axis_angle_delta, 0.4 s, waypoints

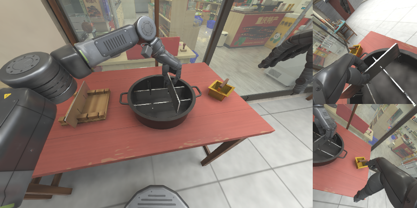R 431 -329 280, 0 0 -100, 100 0 0, 96, tips 15 -12 123, 21 106 124, 4 106 125, -13 107 122, -28 104 102. L 577 -63 149, 0 -3 -100, 2 100 -3, 0, tips 16 -38 125, 24 -54 125, 8 -51 125, -10 -43 56, -22 -42 51. Base. Camera 181 -1 435, 67 1 -74, 1 -100 0

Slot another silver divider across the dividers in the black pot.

right position: 0.0 0.0 0.0; rotation: -0.86 -0.51 0.06 0.1
left position: 0.1 -0.9 -1.8; rotation: 0.35 -0.51 -0.79 0.1; thumb: -0.2 -1.3 -0.5; index: 0.0 0.3 -0.1; middle: -0.2 0.9 -0.6; ring: 0.0 0.0 0.0; little: 0.0 0.0 0.0
base: 0.0 0.0 0.0
